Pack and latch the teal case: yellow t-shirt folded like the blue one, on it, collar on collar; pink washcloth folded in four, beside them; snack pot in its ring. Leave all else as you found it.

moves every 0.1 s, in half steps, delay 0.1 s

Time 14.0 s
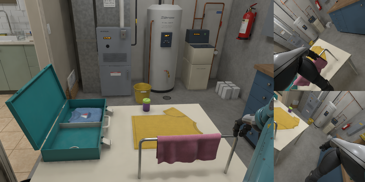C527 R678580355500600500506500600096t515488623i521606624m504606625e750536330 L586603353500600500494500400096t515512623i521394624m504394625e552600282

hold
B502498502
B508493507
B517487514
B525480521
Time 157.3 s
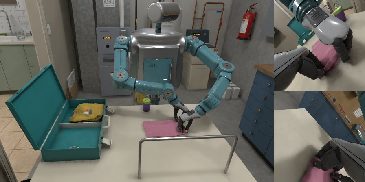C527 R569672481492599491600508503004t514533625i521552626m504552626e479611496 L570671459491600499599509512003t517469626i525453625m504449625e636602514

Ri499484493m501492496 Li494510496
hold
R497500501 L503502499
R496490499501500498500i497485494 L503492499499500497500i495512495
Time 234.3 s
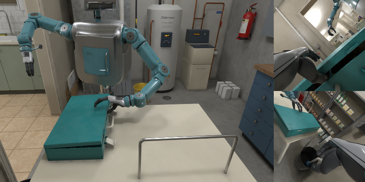C527 R331615530500600500534500406034t515523624i521571625m504571626e310542618 L454649474431572494571570506066t515482625i521402626m504401625e542613533

L497500501501500491500
L500500500501500491500
L502500501501502491500
L507500500500500493500
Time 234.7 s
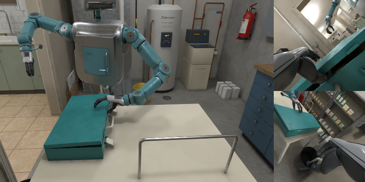C527 R331615530500600500534500406034t515523624i521571625m504571626e310542618 L454649474436576494576564507066t515482625i521402626m504401625e544610531

L509500501500500493500
L509500501
hold
hold
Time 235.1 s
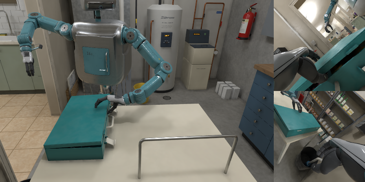C527 R331615530500600500534500406034t515523624i521571625m504571626e310542618 L456649474439579495579561507065t515481625i521402626m504401625e545608530

hold
L502500501
L504500501
L507500500
L507500500
L506502502
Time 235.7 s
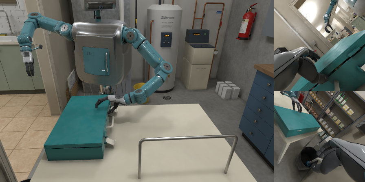C527 R331615530500600500534500406034t515523624i521571625m504571626e310542618 L457650474439579495579561507067t515483625i521402626m504401625e546608531

L507504500
L507506500
L507506500
L509504501
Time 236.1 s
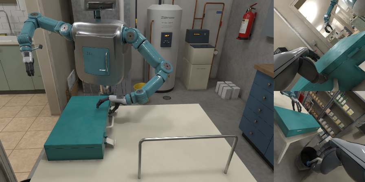C527 R331615530500600500534500406034t515523624i521571625m504571626e310542618 L458650475439579495579561507066t515483625i521402626m504401625e546608531

L510500500501500503500
L510500500
L509502501
L509500501499500502500
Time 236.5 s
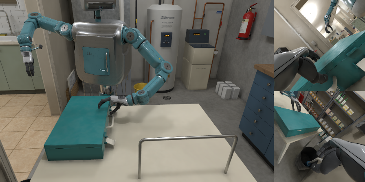C527 R331615530500600500534500406034t515523624i521571625m504571626e310542618 L460651475438578495578562507066t515483625i521402626m504401625e546608532

L509500501
L509500501501500503500
L509502501
L507502500
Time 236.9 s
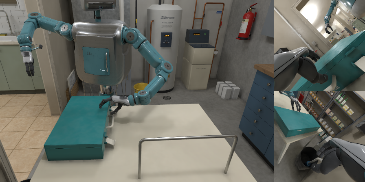C527 R331615530500600500534500406034t515523624i521571625m504571626e310542618 L462651475437577494577563507066t515483625i521402626m504401625e547608533

L504500501499500502500
L503498499
hold
L500500500
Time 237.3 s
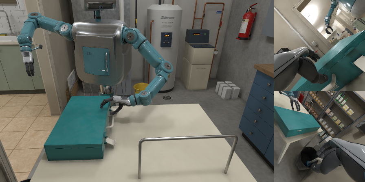C527 R331615530500600500534500406034t515523624i521571625m504571626e310542618 L463651475436577494576564507066t515483625i521402626m504401625e547608534

hold
Li500499500m500493500
Li501490497m501490499
Li502490497m501490498
Li502490497m500490498
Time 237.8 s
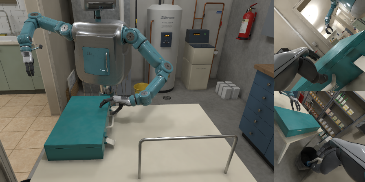C527 R331615530500600500534500406034t515523624i521571625m504571626e310542618 L463651475436577494576564506073t515483625i521396624m504394625e547608534

Li502491496m500490497
Li501491496m500490497
Li501492496m500490497
Li501491495m500490496
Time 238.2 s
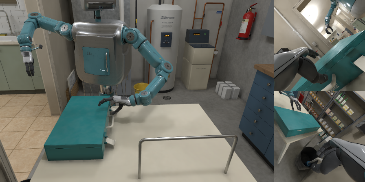C527 R331615530500600500534500406034t515523624i521571625m504571626e310542618 L463651475436577494576564506086t515482625i524383619m504380621e547608534

Li500492496m500492497
Li500492495m500494497
Li500493495m500496499
Li501495496m500497499
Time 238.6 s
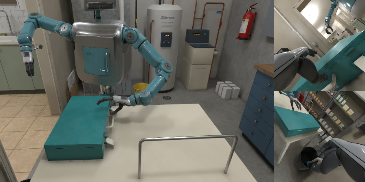C527 R331615530500600500534500406034t515523624i521571625m504571626e310542618 L463651475436577494576564506095t515482625i524374613m504371618e547608534

Li501494496m500497500
L502500501i501495496m500497499
L506500509m500497499
L512502518501500503500i500499499m500496499
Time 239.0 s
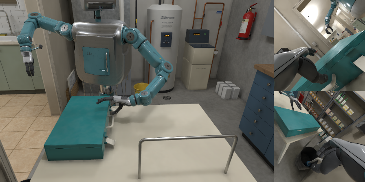C527 R331615530500600500534500406034t515523624i521571625m504571626e310542618 L464651475436577494576564506096t515482625i525368609m504368617e547608534

L516504526m500497499
L520506528499500504500m500497499
L519508532499500504500m500496498
L520510535501500506500
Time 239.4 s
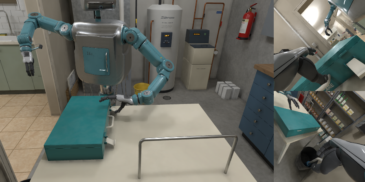C527 R331615530500600500534500406034t515523624i521571625m504571626e310542618 L468652482434575494574567506096t515482625i525367608m504363615e550607540

L520512535501500506500e512494528
L517514538498500506500
L516516540498500506500
L513518541500500507500
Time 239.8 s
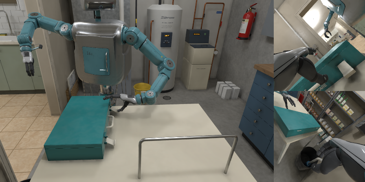C527 R331615530500600500534500406034t515523624i521571625m504571626e310542618 L471655490431572493571570506096t515482625i525367608m504361614e552607547

L513522541500500507500e491518542
L513526541500500507500e488520543
L510528538500500507500
L506528531500502507500
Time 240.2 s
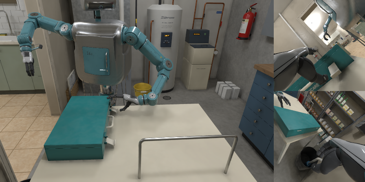C527 R331615530500600500534500406034t515523624i521571625m504571626e310542618 L474659498427568493568573506096t515482625i525367608m504361614e551610554

L503528524
L499526516499500504500
L492524512
L489522509501500503500
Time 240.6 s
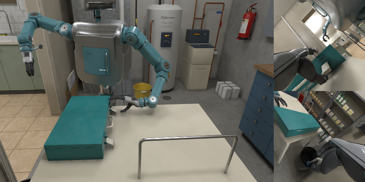C527 R331615530500600500534500406034t515523624i521571625m504571626e310542618 L474664502424565493565576506096t515482625i525367608m504361614e548613558

L492514504
hold
hold
L493500500
L488502499
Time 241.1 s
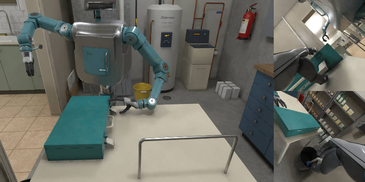C527 R331615530500600500534500406034t515523624i521571625m504571626e310542618 L473667503424564493564577506096t515482625i525367608m504361614e546615558

L486502500
L486502500
L487502498
L488500497
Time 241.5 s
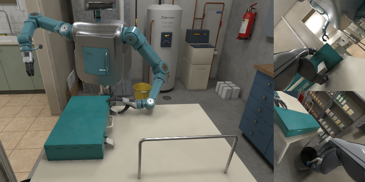C527 R331615530500600500534500406034t515523624i521571625m504571626e310542618 L469667503424564493564577506096t515482625i525367608m504361614e544617558

L489500498
L493500500
L497498501
L500496500
